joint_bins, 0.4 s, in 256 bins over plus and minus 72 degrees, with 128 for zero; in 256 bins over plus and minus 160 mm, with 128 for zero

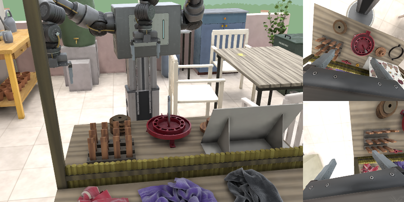R joints -28 127 17 116 -61 22 135, 419 -475 374, 0 0 -100, -3 100 0, 110. L joints 135 -10 -100 117 -52 30 -137, 311 -61 425, 0 0 -100, 0 100 0, 110. Torso joints 868. Base. Camera 1662 -349 802, -89 21 -41, 23 97 -2

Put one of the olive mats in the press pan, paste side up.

135 125 118 130 132 125 110 255 128 128 128 128 128 128 128 255 128 128 128 128
